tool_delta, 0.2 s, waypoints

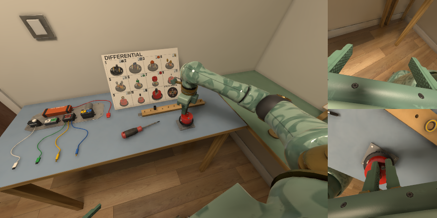R 104 444 430, -1 100 0, 52 0 85, 13. L -211 625 40, 45 52 73, 88 -9 -47, 110. Base. Camera 1323, 0 71 71, 100 0 0

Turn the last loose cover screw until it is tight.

R499503500500500549493 L500500500 B500500500
